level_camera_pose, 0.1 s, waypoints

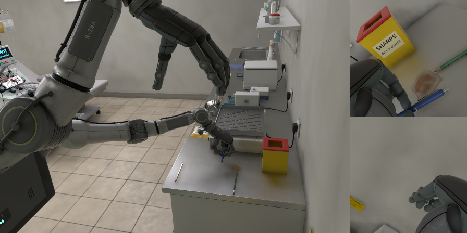R 15 179 577, 0 100 0, 96 0 -27, 114, tips 18 -13 147, 25 124 148, 5 125 149, -15 125 145, -33 123 122. L 191 797 1289, 0 100 1, -97 0 23, 0, tips 21 -44 127, 22 -65 129, 8 -53 75, -12 -51 67, -26 -50 61. Camera 1747, -3 40 92, 100 7 0
R504545394500600500596500473114t500500500i500500500m500500500r500500500l500500500 L548699572500600501403500523000t500500500i500500500m500500500r500500500l500500500

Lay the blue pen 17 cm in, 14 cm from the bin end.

L530697557500600500403500523000t501495497i501507496l501501501
